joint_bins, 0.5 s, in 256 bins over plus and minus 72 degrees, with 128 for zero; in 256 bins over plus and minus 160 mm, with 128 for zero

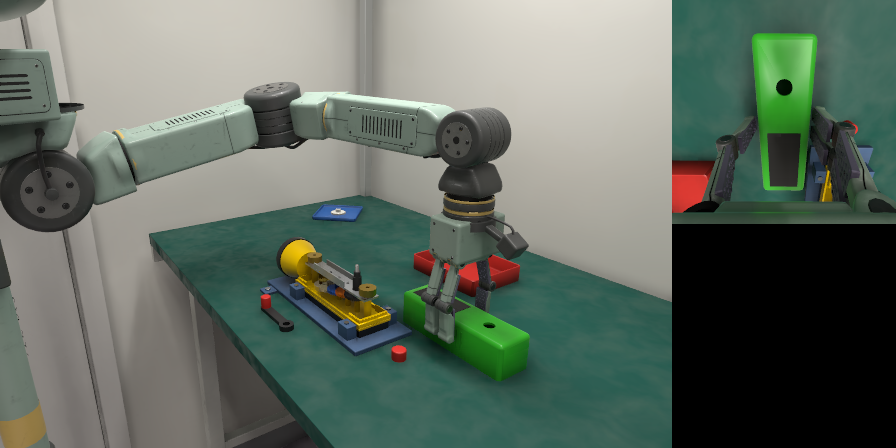R joints 13 102 93 85 78 87 10, 545 -478 39, 0 -1 -100, -95 30 0, 69. Torso joints 600. Base. Camera -29 -739 376, 73 61 -31, 64 -77 -2

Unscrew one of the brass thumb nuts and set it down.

128 132 125 127 125 132 129 66 128 128 128 128
